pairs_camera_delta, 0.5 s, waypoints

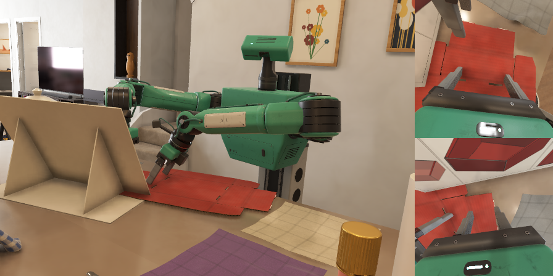R -273 87 1071, -3 98 18, -94 -9 33, 50. L -155 118 1099, -52 79 33, 33 -16 93, 100. Base. Camera 1286, 6 -98 -20

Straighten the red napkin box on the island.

R: position x=+0 y=+0 z=+0 | L: position x=-1 y=+15 z=+3 rotation rx=+0.1 ry=+0.7 rz=-0.3
